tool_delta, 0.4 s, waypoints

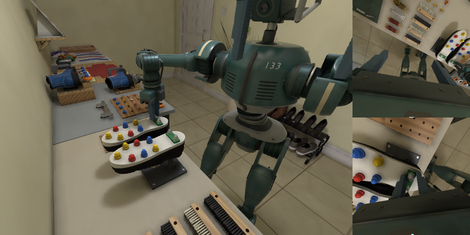R -87 356 605, 1 100 0, 41 0 91, 26. L 136 46 225, 0 100 0, -74 0 68, 110. Base. Camera 527, 0 52 86, 100 -1 0

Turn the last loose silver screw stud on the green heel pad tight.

R500500500500500401500 L500500500
